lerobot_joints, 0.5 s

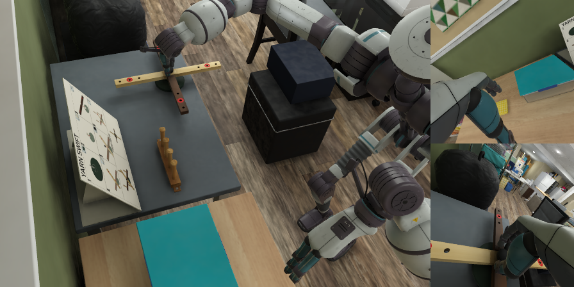R joints 148 81 -120 92 67 -111 132, 577 -747 80, -1 0 -100, -59 -80 1, 35, tips 21 31 153, 34 85 155, 9 87 154. L joints 110 41 -37 105 57 -111 41, 764 234 345, 0 0 -100, -100 0 0, 119, tips 22 14 152, 30 -130 154, 6 -130 154. Torso joints 332. Base. Camera 1218 364 1210, -40 -47 -78, -82 57 8
{"right_j1.pos": 148.3, "right_j2.pos": 81.1, "right_j3.pos": -120.1, "right_j4.pos": 92.0, "right_j5.pos": 66.9, "right_j6.pos": -111.2, "right_j7.pos": 132.4, "right_grip.pos": 29, "right_thumb_x.pos": 21.3, "right_thumb_y.pos": 30.5, "right_thumb_z.pos": 153.2, "right_index_x.pos": 33.7, "right_index_y.pos": 85.0, "right_index_z.pos": 154.9, "right_middle_x.pos": 9.0, "right_middle_y.pos": 86.7, "right_middle_z.pos": 154.2, "left_j1.pos": 110.0, "left_j2.pos": 40.9, "left_j3.pos": -37.0, "left_j4.pos": 105.3, "left_j5.pos": 57.2, "left_j6.pos": -110.5, "left_j7.pos": 40.9, "left_grip.pos": 100, "left_thumb_x.pos": 21.5, "left_thumb_y.pos": 13.6, "left_thumb_z.pos": 151.9, "left_index_x.pos": 29.9, "left_index_y.pos": -129.6, "left_index_z.pos": 153.6, "left_middle_x.pos": 5.8, "left_middle_y.pos": -130.1, "left_middle_z.pos": 154.5, "t1.pos": 332.4, "forward.pos": 0.0, "left.pos": 0.0, "turn_left.pos": 0.0}

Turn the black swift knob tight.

{"right_j1.pos": 148.3, "right_j2.pos": 81.2, "right_j3.pos": -120.0, "right_j4.pos": 92.3, "right_j5.pos": 66.6, "right_j6.pos": -111.0, "right_j7.pos": 132.1, "right_grip.pos": 21, "right_thumb_x.pos": 21.3, "right_thumb_y.pos": 35.3, "right_thumb_z.pos": 153.2, "right_index_x.pos": 33.7, "right_index_y.pos": 79.6, "right_index_z.pos": 154.8, "right_middle_x.pos": 9.0, "right_middle_y.pos": 79.8, "right_middle_z.pos": 154.2, "left_j1.pos": 110.0, "left_j2.pos": 40.9, "left_j3.pos": -37.0, "left_j4.pos": 105.3, "left_j5.pos": 57.2, "left_j6.pos": -110.5, "left_j7.pos": 40.9, "left_grip.pos": 100, "left_thumb_x.pos": 21.5, "left_thumb_y.pos": 13.6, "left_thumb_z.pos": 151.9, "left_index_x.pos": 29.9, "left_index_y.pos": -129.6, "left_index_z.pos": 153.6, "left_middle_x.pos": 5.8, "left_middle_y.pos": -130.1, "left_middle_z.pos": 154.5, "t1.pos": 332.4, "forward.pos": 0.0, "left.pos": 0.0, "turn_left.pos": 0.0}
